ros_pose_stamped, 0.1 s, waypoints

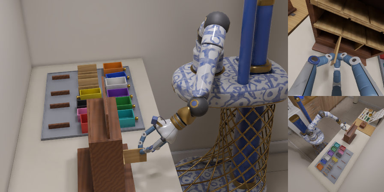R 425 529 918, 79 5 -61, -7 -98 -17, 0, tips 0 -10 146, 6 4 146, -3 5 142. Base. Camera 543 1784 1871, -9 -86 -50, -99 12 -3
pose: {position: {x: 0.4250, y: 0.5290, z: 0.9181}, orientation: {x: -0.896, y: 0.067, z: -0.434, w: 0.063}}
gripper: {position: 0.0000}
thumb: {thumb_x: 0.0000, thumb_y: -0.0104, thumb_z: 0.1455}
index: {index_x: 0.0062, index_y: 0.0035, index_z: 0.1462}
middle: {middle_x: -0.0029, middle_y: 0.0055, middle_z: 0.1424}
base: {forward: 0.0000, left: 0.0000, turn_left: 0.000}

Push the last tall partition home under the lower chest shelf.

pose: {position: {x: 0.4249, y: 0.5292, z: 0.9183}, orientation: {x: -0.896, y: 0.067, z: -0.434, w: 0.063}}
gripper: {position: 0.0174}
thumb: {thumb_x: -0.0010, thumb_y: 0.0119, thumb_z: 0.1314}
index: {index_x: -0.0195, index_y: -0.0117, index_z: 0.1243}
middle: {middle_x: 0.0142, middle_y: -0.0081, middle_z: 0.1269}
base: {forward: -0.0004, left: 0.0003, turn_left: 0.000}
